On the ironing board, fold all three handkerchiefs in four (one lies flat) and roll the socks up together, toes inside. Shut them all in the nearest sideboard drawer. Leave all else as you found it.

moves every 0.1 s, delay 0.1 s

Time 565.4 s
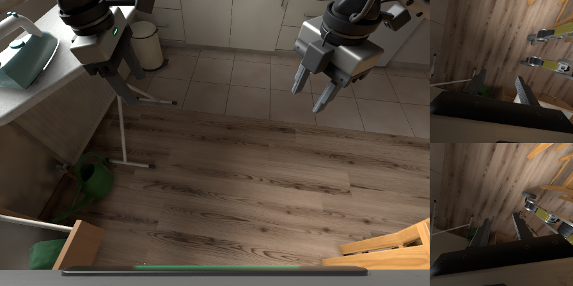C558 R546573322499600500549500413048e607533287 L461574330518598499497499400065e393533290 E500557

B532500500
R500500500 B537500500
B541500500
B544500500
B548500500
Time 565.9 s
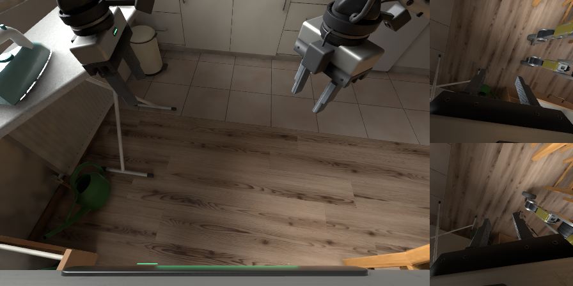C558 R546573322499600500549500413048e608533287 L461574330518598499497499400065e393533290 E500557

B551500500
B555500500
B558500500
B561500500
B563500500
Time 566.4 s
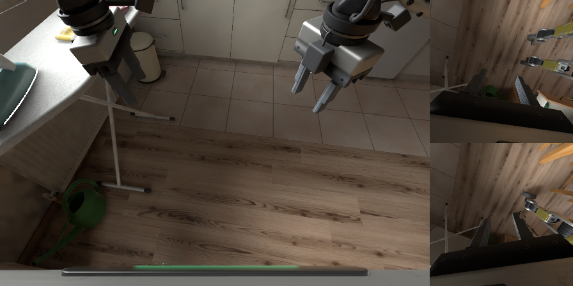C558 R546573322499600500549500413048e608533287 L461574330518598499498499400065e393533290 E500557

B565500500
B568500500
B570500500
B572500500
B573500500
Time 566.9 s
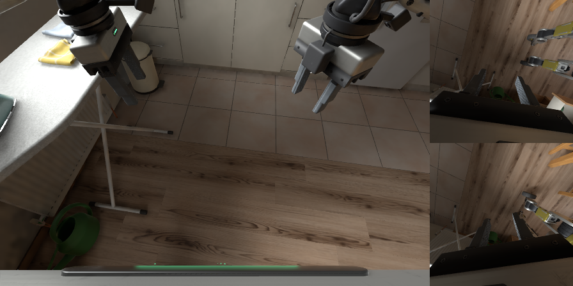C558 R546573322499600500549500413048e607533287 L461574330518598499497499400065e393533290 E500557

B574500500
B575500500
B576500500
B576500500
B576500500
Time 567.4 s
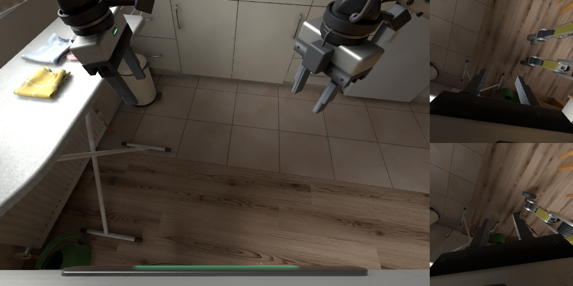C558 R546573322499600500549500413048e607533287 L461574330518598499497499400065e393533290 E500557

B576500500
B575500500
B575500500
B574500500
B573500500
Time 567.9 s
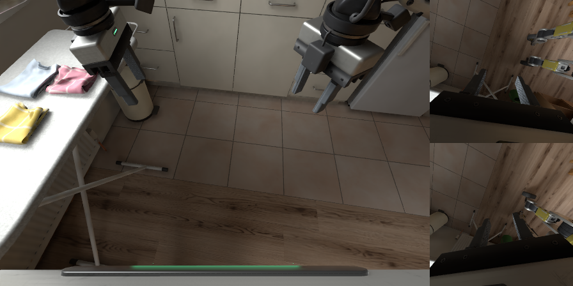C558 R546573322499600500549500413048e607533287 L461574330518598499497499400065e393533290 E500557

B571500500
B569500500
B567500500
B565500500
B562500500
